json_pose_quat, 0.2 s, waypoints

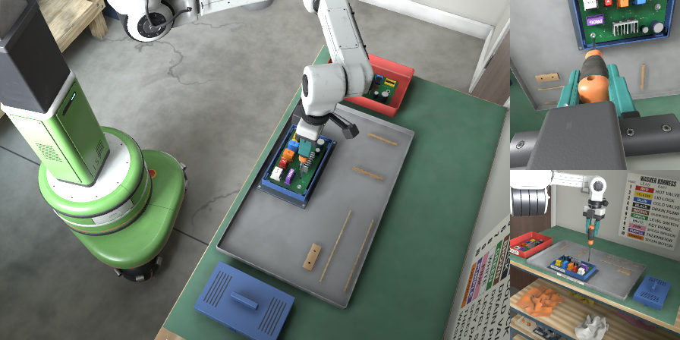R 737 -110 236, -4 1 -100, 18 98 0, 31. Base. Camera 770 -750 1187, -13 49 -86, 97 24 -1
{"arm": {"position": [0.737, -0.110, 0.236], "rotation": [0.020, -0.092, -0.996, -0.002], "gripper": 0.031}, "base": [0.000, 0.000, 0.000]}

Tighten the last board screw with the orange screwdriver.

{"arm": {"position": [0.736, -0.102, 0.241], "rotation": [0.021, 0.044, -0.999, -0.007], "gripper": 0.000}}
